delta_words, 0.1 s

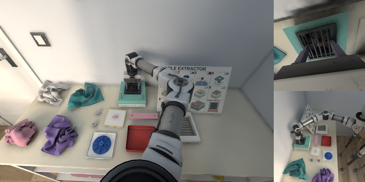R -29 596 621, 0 100 -1, 100 0 -1, 72. Base. Head 2 46. Camera 678, 0 72 70, 100 0 0

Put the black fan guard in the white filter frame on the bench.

R close 16 E500500
